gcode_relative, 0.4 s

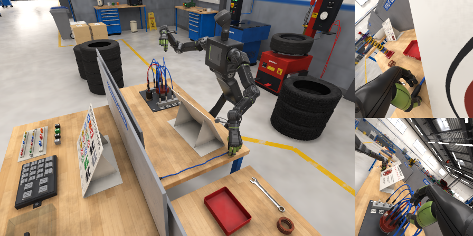R 439 -244 1206, 20 41 -89, 39 80 46, 26, tips 15 26 124, 24 67 125, 6 68 125, -10 41 66, -21 39 59. L 450 701 846, -1 -1 -100, -46 -89 1, 32, tips 15 -23 124, 24 -71 125, 6 -71 125, -10 -40 66, -22 -39 59. Base. Camera 1115 1296 1708, -37 -72 -59, -89 46 0

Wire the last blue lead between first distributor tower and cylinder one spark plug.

T1 G91 G1 X0.0 Y0.0 Z0.0 A0.0 B0.0 C0.0 S25.9
T2 G91 G1 X-0.2 Y0.0 Z-1.0 A0.0 B0.0 C0.0 S27.0
T2 M100 (thumb) -0.2 -4.1 0.0
T2 M100 (index) 0.0 3.1 0.0
T2 M100 (middle) 0.0 4.1 0.0
